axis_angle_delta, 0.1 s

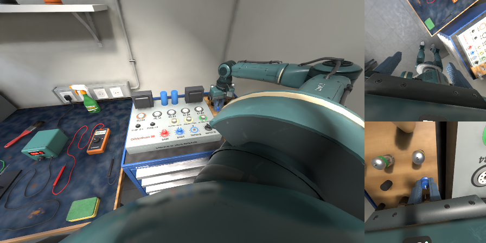R 279 -592 44, 0 0 -100, 56 83 0, 18. L 360 142 490, 0 0 -100, 0 -100 0, 110. Base. Head -49 44. Camera 83 -62 458, 46 -54 -70, -76 -65 0

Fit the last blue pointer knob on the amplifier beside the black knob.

right position: -0.1 1.1 3.0; rotation: 0.00 0.00 -1.00 0.5; gripper: 0.0
left position: 0.0 0.0 0.0
base: 0.0 0.0 0.0
head: 0.1 -0.1
